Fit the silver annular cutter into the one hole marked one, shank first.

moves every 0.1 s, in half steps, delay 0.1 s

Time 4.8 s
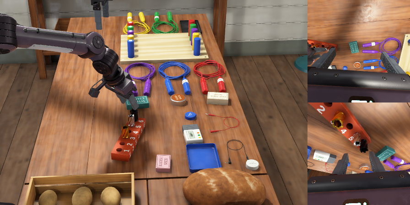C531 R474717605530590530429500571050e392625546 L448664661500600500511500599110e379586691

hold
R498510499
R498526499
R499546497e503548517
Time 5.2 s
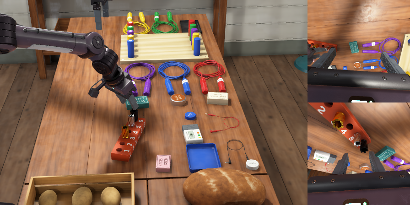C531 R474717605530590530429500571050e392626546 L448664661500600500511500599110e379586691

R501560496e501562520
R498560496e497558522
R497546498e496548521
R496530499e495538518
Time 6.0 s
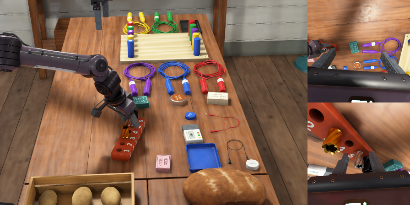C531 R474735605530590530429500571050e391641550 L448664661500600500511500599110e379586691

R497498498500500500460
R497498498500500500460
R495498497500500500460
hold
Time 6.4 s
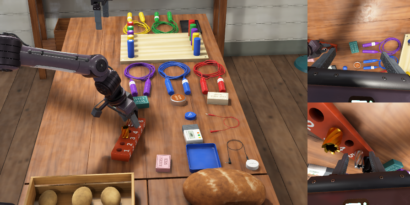C531 R474735605530591530429500571050e391641551 L448664661500600500511500599110e379586691

hold
R497498498500500500464
hold
hold
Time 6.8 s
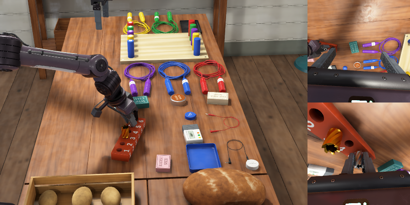C531 R474735605530591530429500571022e391641551 L448664661500600500511500599110e379586691

hold
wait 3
R497486498
R497472498
R495460497
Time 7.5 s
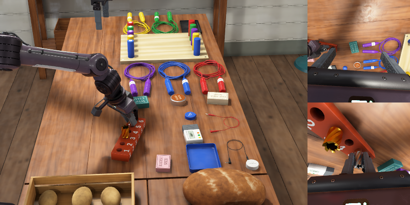C531 R474734605530591530429500571022e391641551 L448664661500600500511500599110e379586691

R495450497
R494432494
R492418483
R486438449e497452447
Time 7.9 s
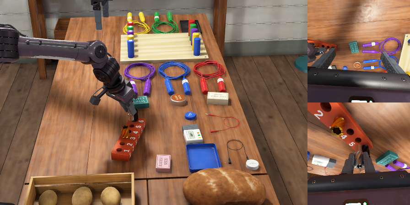C531 R474721604530591530429500571022e392633546 L448664661500600500511500599110e379586691

R478468418
R473486400
R473494400
R475500408
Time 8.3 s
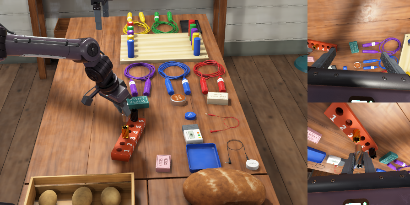C531 R470715589530590530429500571022e390624529 L448664661500600500511500599110e379586691

R479498421e480490448
R483498443e485490466
R488498463
R495498482
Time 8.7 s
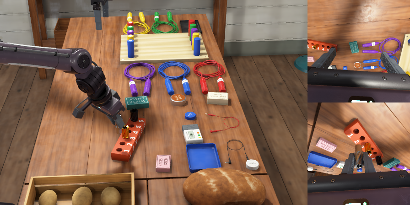C531 R466715571530591530429500570022e385622515 L448664661500600500511500599110e379587691

R496498495
hold
hold
R498510499
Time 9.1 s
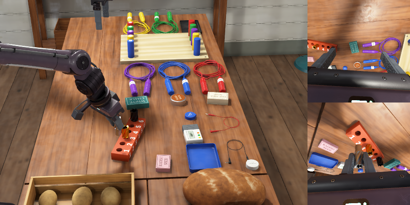C531 R466715570530591530429500571022e384622514 L448664661500600500511500599110e379587691

R498526499
R496546499
R496556499
R497546501
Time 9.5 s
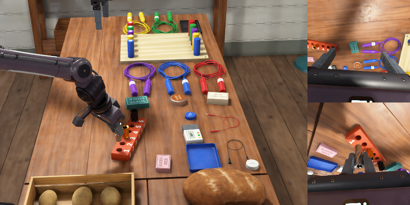C531 R466721570530591530429500571022e385625515 L448664661500600500511500599110e379586691

R498526499
R497510498
hold
hold
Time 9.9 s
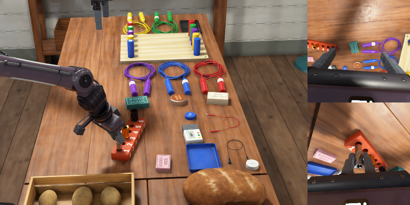C531 R466728570530591530429500571022e386630516 L448664661500600500511500599110e379586691

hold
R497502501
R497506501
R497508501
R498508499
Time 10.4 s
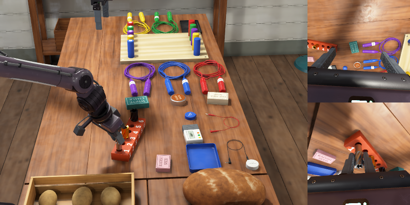C531 R466729570530591530429500571022e386630516 L448664661500600500511500599110e379587691

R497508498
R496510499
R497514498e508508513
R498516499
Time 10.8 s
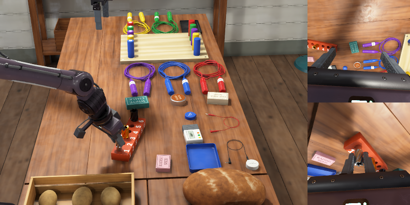C531 R466732570530591530429500571022e386632516 L448664661500600500511500599110e379586691

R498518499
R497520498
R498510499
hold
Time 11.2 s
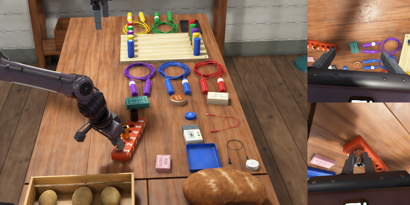C531 R466735570530591530429500571022e386633518 L448664661500600500511500599110e379586691

hold
R498504499500500500528
hold
hold
hold
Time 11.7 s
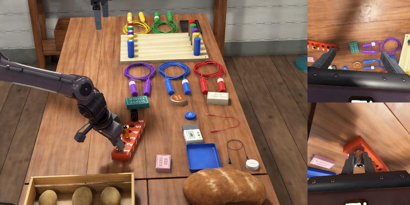C531 R466735570530590530429500571022e386633518 L448664661500600500511500599110e379586691

hold
R496496499
R496488499
R496476499
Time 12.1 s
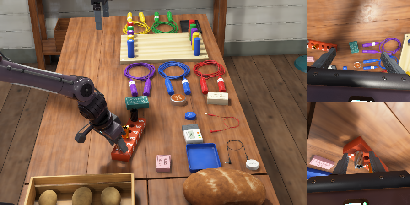C531 R466735570530591530429500571050e387634518 L448664661500600500511500599110e379586691

R497454498
R498428499
R498412499e492450490
R497408498e492448494
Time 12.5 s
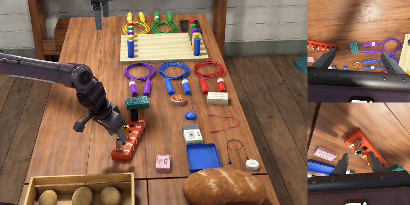C531 R466726570530590530429500571050e385628515 L448664661500600500511500599110e379586691

R496422499e494460498
R497446501
R498470499
R498490499
